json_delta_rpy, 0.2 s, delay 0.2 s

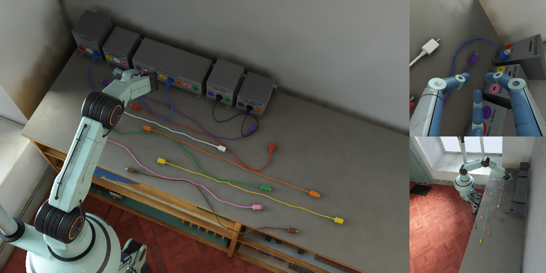R 644 153 906, 23 72 -66, 92 7 39, 33, tips 0 -24 147, 21 12 146, -21 12 147. Base. Camera -202 -557 2512, 41 15 -90, 36 -93 0

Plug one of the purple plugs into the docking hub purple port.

{"arm": {"position": {"x": -0.9, "y": 11.9, "z": -16.7}, "rotation": {"roll": -0.4, "pitch": 0.7, "yaw": 4.1}}}
